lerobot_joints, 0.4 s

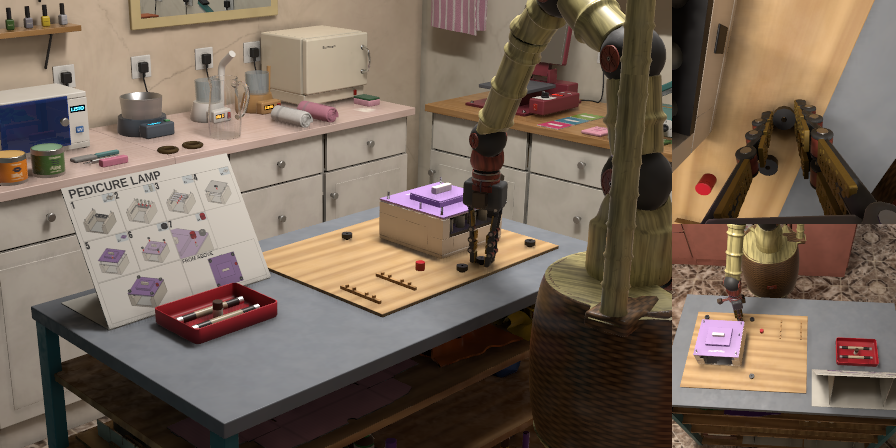R joints 23 10 42 100 0 27 -127, 470 -189 32, 1 0 -100, -97 -23 -1, 25. Torso joints 264. Base. Camera -692 1731 844, 61 -73 -31, -77 -64 0
{"j1.pos": 23.4, "j2.pos": 10.1, "j3.pos": 42.5, "j4.pos": 99.6, "j5.pos": 0.1, "j6.pos": 26.9, "j7.pos": -126.9, "grip.pos": 19, "t1.pos": 264.1, "forward.pos": 0.0, "left.pos": 0.0, "turn_left.pos": 0.0}

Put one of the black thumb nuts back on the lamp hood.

{"j1.pos": 23.4, "j2.pos": 8.8, "j3.pos": 41.7, "j4.pos": 100.2, "j5.pos": 0.1, "j6.pos": 28.5, "j7.pos": -127.9, "grip.pos": 15, "t1.pos": 264.1, "forward.pos": 0.0, "left.pos": 0.0, "turn_left.pos": 0.0}
